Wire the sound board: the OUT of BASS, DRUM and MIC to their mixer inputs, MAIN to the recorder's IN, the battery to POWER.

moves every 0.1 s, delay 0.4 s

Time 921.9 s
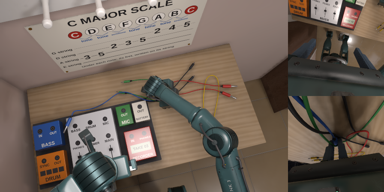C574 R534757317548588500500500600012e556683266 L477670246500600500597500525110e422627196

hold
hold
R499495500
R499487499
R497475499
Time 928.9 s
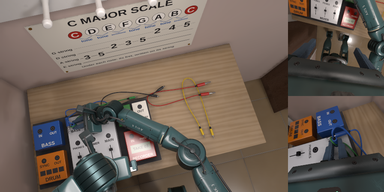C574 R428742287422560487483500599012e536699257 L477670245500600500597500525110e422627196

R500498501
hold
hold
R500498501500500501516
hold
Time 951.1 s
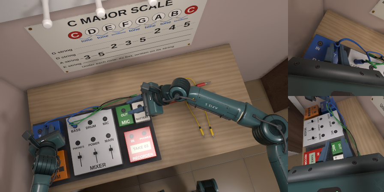C574 R484721300421560487484500599028e595687274 L405737283470571564591500543013e423682174

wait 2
L500503500
L500506500
L500510500
L500515499499500499500
L500519499497500499500
L501521498
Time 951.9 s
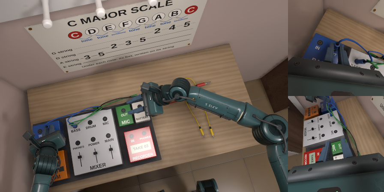C574 R484721300421560487484500599028e595687274 L405738283470571564591500542013e423683175

L501522498497500498500
L501524497
hold
L501516497496500498500
hold
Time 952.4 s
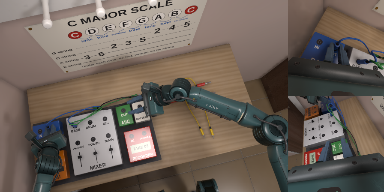C574 R485720300421560487484500599028e595687274 L405740283469570564590500543013e423683175

hold
L501510497
L501506498497500499500
L501502498498500499500
L500499498499500500500
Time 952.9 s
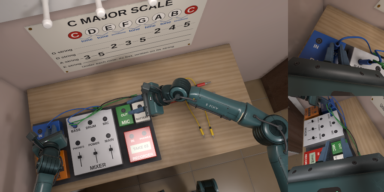C574 R485720300421560487484500599028e595687274 L405743283470570564591500542013e423684176

L500498498500500500500
hold
hold
R503497499 L501498499500500500515
R508494498
R516492497
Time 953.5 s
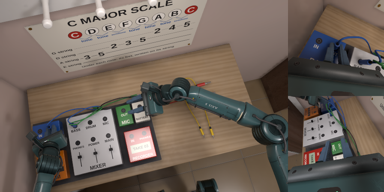C574 R484721300421560487484500599028e595687274 L405743283470571564591500542013e423684176

R524492496 L500499500
R533493494 L501498498
R540495492 L502494495
R543498491 L503489492
R544501491 L505483489
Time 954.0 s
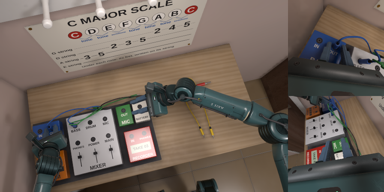C574 R489718299421560487484500599028e600685275 L405743283470571564591500542028e423684175

R545504490 L507476486
R546505490 L508469484
R545506491 L508465485500499498500
R544507491 L509463489500498495500
R543508491 L512465494501496489500
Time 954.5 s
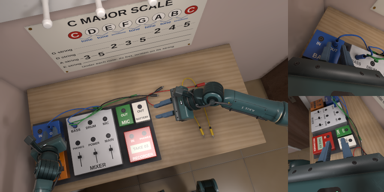C574 R512716295421560488485500599028e623683275 L407736279470571564591500542028e423683171

R542508491 L517468500502493484500
R537508492 L524472506502491480500
R530507494 L532476512501490478500
R520505496 L538480516500490478500e500487521
R512502498 L542483518500490479500e501484524
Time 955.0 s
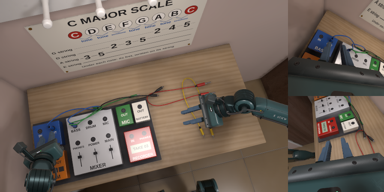C574 R537720290421560487484500599028e647685268 L413717273476573564587488547028e424683163

R505501499 L545486518499490481500
L547490518499491482500
L548493519498492483500
L548495520498492484500
L548496520498492484500
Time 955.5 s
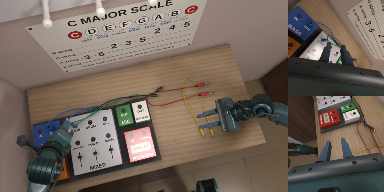C574 R549723287421560487484500599028e659687260 L432705281494578562565456562028e424677173

L548498519497493485500e509487529
L547499519497493486500e511487530
L548501519497493486500e513490531
L548503520496493486500
L547503520496493486500
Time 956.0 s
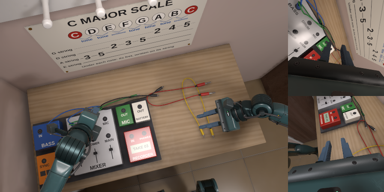C574 R549723287421560487484500599028e659687260 L459702292509580559538443572028e426671189

L547505519496493486500
L547507518495493487500
L547508519495493487500
L547509519495493487500e523499530
L547511518494492487500
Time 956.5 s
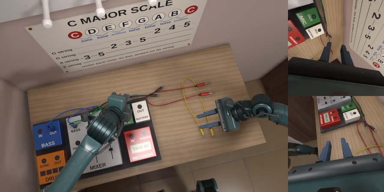C574 R549723287421560487484500599028e659687260 L486703303522580555512441580028e434666206

L546513518493492487500
L545516518493493486500
L544518518493493486500
L542520517492492486500
L541523516491492486500
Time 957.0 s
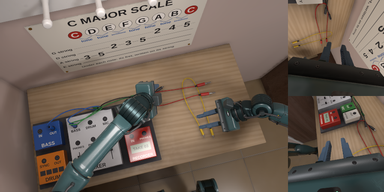C574 R549723287421560487484500599028e659687260 L512708313534579551486451586028e446665224

L539527515490492485500
L536531515489491485500
L531536513489492486500
L526538510491493488500
L519538507493495491500
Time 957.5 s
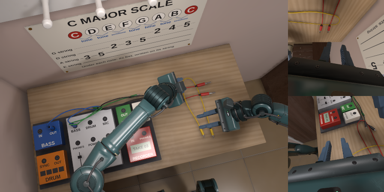C574 R549723287421560487484500599028e659687260 L536720323548576544462472588028e462674238

L512533505495496494500
L506524503498498497500
L503515501
L501507500500500500500
hold
